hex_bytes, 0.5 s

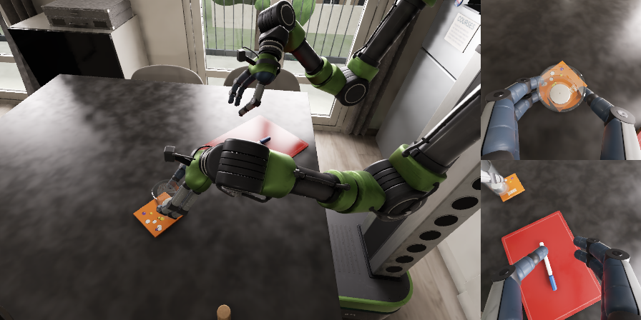R 4 385 610, -53 82 -21, -36 0 93, 39, tips 0 -29 146, 12 27 147, -12 28 147. L -145 448 341, -68 73 -3, -4 0 100, 51, tips 0 34 145, 12 -34 146, -12 -33 146. Camera 1399, 1 70 71, 100 -2 0

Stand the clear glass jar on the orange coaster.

800800800800800800AF980080080080080080080080080088F8138A27E28087F6B70800800800800800800800800800
